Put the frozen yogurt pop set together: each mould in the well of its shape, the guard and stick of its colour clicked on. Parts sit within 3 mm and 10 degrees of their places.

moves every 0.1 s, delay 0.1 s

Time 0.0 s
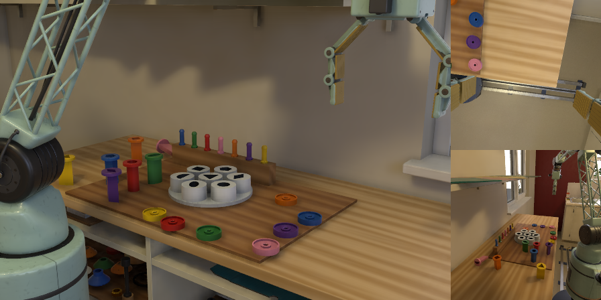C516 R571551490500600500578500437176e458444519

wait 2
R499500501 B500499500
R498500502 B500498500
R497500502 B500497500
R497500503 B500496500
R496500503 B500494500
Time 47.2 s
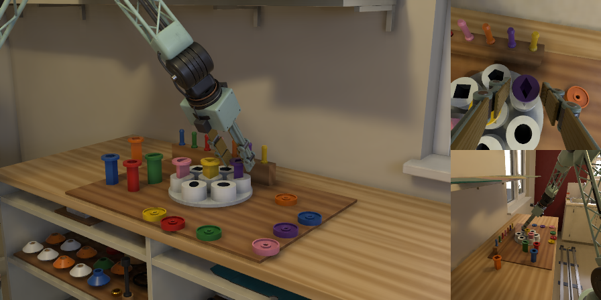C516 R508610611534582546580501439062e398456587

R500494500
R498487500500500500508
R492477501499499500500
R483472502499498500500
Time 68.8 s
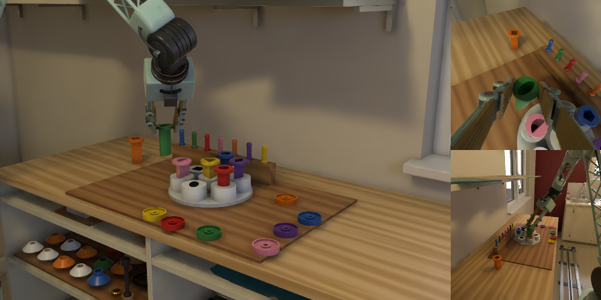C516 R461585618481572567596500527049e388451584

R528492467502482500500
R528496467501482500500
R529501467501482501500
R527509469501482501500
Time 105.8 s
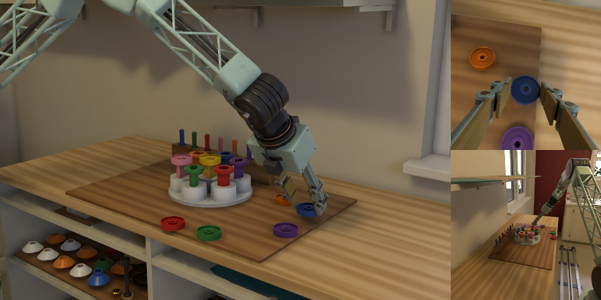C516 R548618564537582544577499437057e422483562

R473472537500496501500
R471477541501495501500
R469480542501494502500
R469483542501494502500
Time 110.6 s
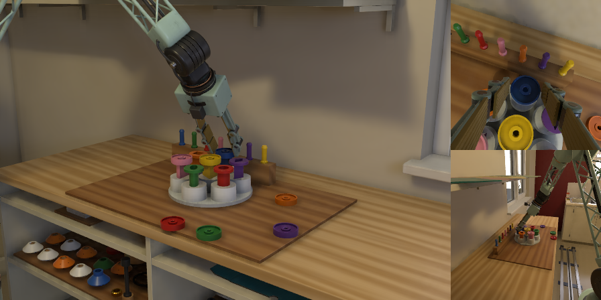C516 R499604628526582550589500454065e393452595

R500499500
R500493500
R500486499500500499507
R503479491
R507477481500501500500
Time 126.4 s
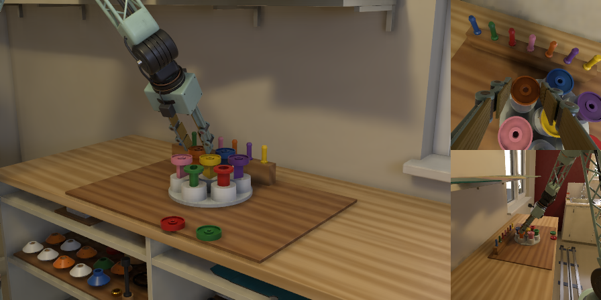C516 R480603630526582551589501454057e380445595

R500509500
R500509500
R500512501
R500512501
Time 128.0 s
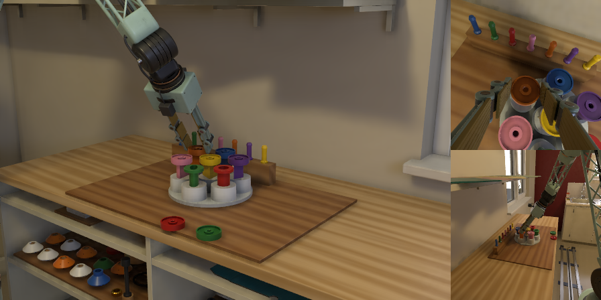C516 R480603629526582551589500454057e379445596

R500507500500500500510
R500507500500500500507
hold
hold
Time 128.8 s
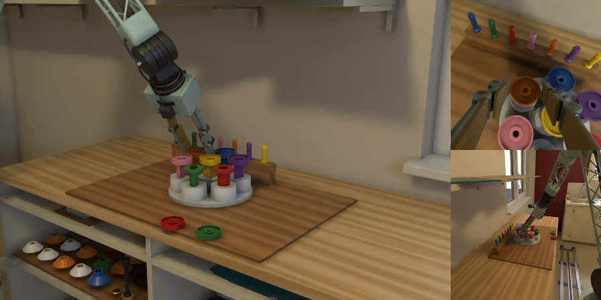C516 R479603629526582551589500454065e379444596

R502477482499499501500
R504482467498498502500
R506491455496498503500
R507501447495498503500
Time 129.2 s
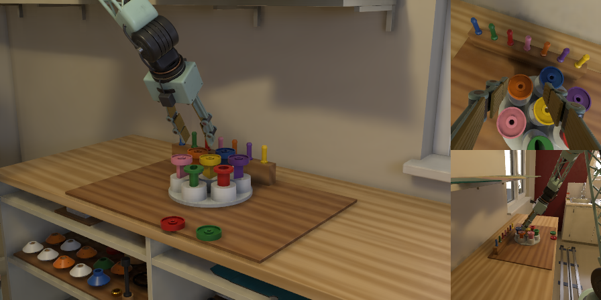C516 R480595620525584549590500455072e375443592

R506507446494497503500
R506512446494497503500
R506514447493498503500
R506515447493498503500
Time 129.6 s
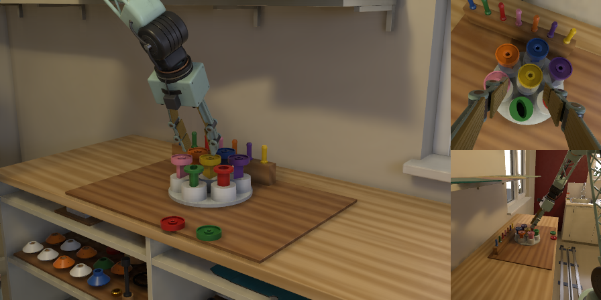C516 R483597598519588544591500459072e381447583

R506515447492498503500
R507515447492498503500
R506515448492497503500
R506516447492497502500
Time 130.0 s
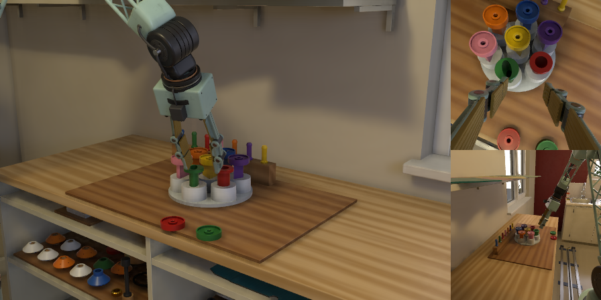C516 R486603576514592537593501462072e388452575

R506517447492498502500
R506518447492498502500
R506520449492498502500
R506523455493499502500
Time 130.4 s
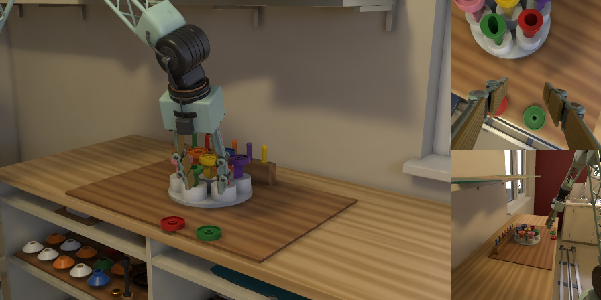C516 R488610555510595530594501466072e394459566

R504525463495499501500
R503523477
R501518489
R501510498
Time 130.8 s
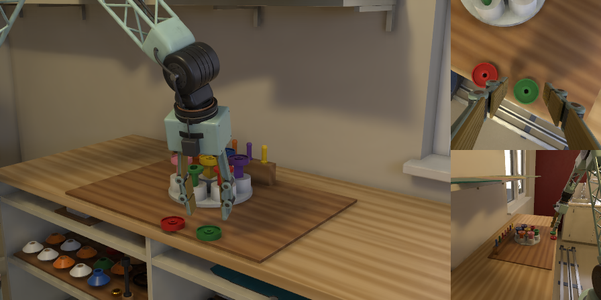C516 R490619542508596526595501467072e400464559

hold
hold
hold
R500506500499500500500
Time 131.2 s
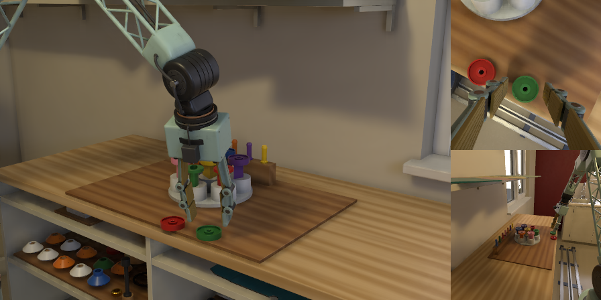C516 R490620542508596525594500467072e400464560

R500512500498500500500
R500516500
R499514500
R500511499
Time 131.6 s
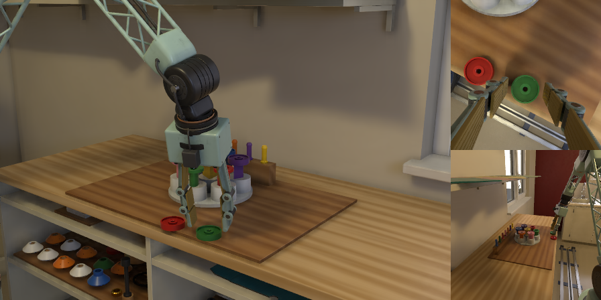C516 R490625542508597524594500467072e402466559

R500508500
hold
hold
hold
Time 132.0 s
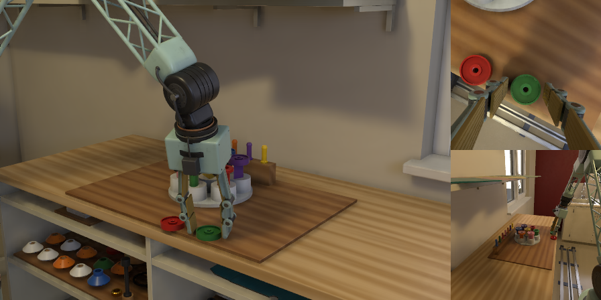C516 R490628542508597523594500467072e403467559

R500500500500500500475
hold
hold
hold
hold
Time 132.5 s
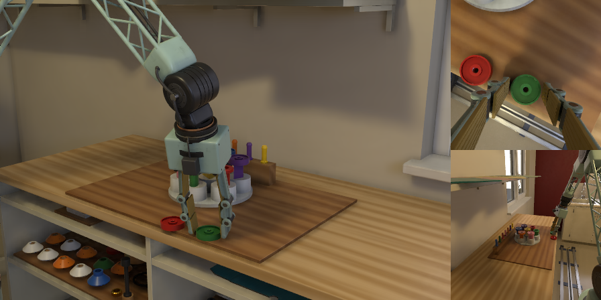C516 R490628542508597523594500467058e403467559

hold
R500497500500500500490
R500491500500500500490
R499482506
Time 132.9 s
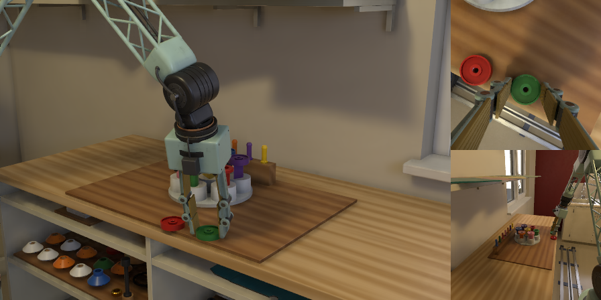C516 R490627542508597523594500467058e402466559

R497474517
R495469528
R493468536
R492471541
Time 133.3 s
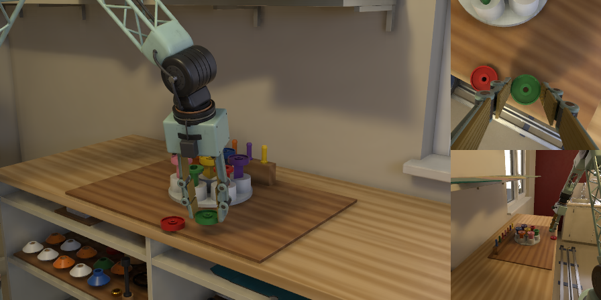C516 R488616549509597523594499467058e395458568

R492473543502500501500
R491474544
R491475544
R491476545
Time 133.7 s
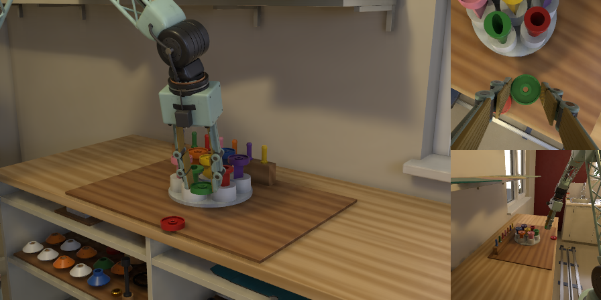C516 R485605567509597523594499466058e386451579

R491478546
R492479546
R492482545
R492489539
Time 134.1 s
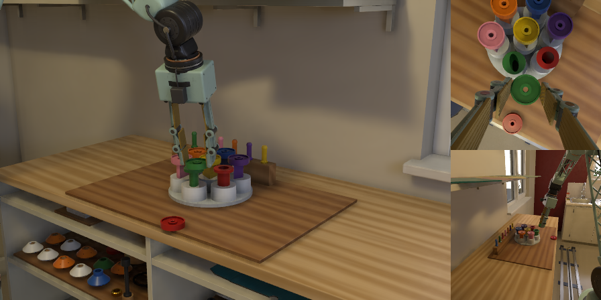C516 R481596586509597523594499466058e378445589

R494498529
R497507518
R499512507
R500511501
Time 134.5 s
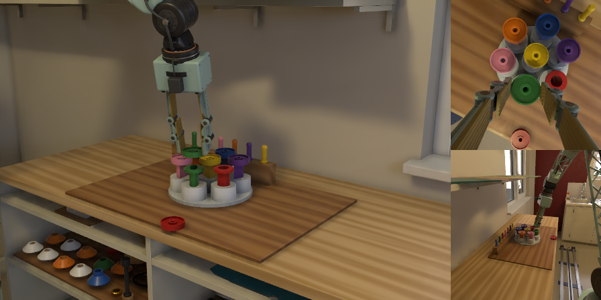C516 R479596597509597523594500467058e378444592

hold
R500501500
R500500500
hold
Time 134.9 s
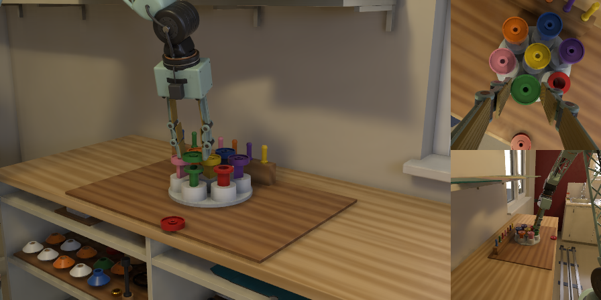C516 R479598597508597524594500467058e379445592

hold
R500505500
R500509500
R500512500
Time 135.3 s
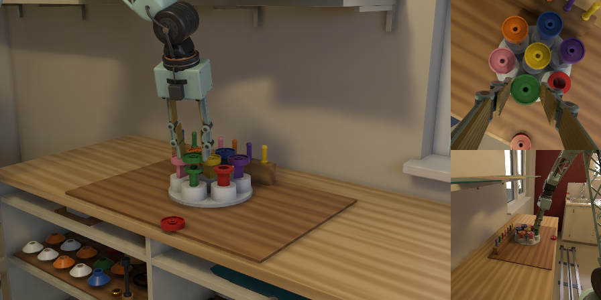C516 R479600597508597524594500467058e380445592

R499511500
R500509500
R500507500
R500506500
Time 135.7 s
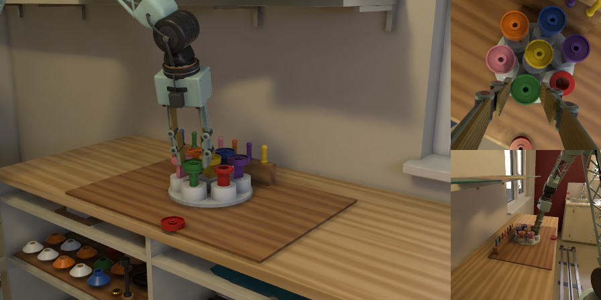C516 R479604597508597524594500467058e382446591

R500507500
R500508500
R500510500
R500512500
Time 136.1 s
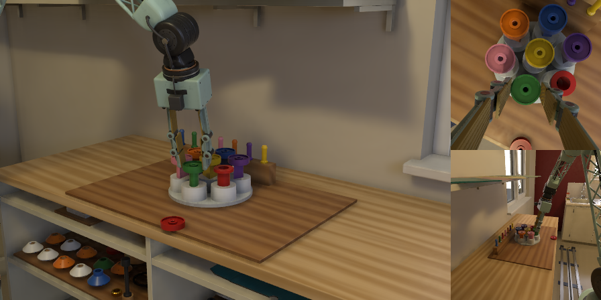C516 R479605597509597524594500467058e383447591

R500513500499500500500
hold
R500510501
R500506501
